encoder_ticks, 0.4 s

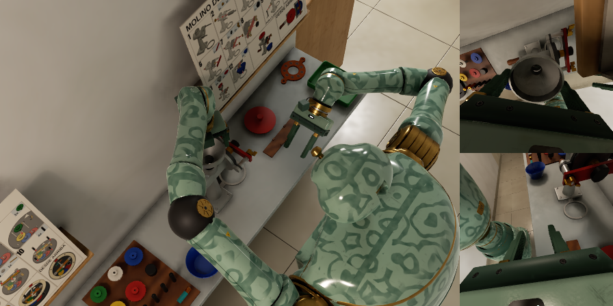R joints 27 70 -24 128 -90 73 -75, 372 -189 934, 0 78 -62, 100 0 0, 47. L joints 137 4 -119 74 -76 97 -4, 519 17 1082, -2 2 -100, -50 -87 0, 99. Torso joints 269. Base. Camera -7 464 2315, 33 -34 -88, -79 -61 -7
2353,2841,1773,3501,1024,2880,1196,47,3607,2095,690,2891,1179,3157,2005,99,269,0,0,2048

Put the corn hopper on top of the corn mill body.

2352,2841,1773,3501,1024,2880,1196,47,3604,2098,691,2897,1178,3150,2010,89,269,0,0,2048
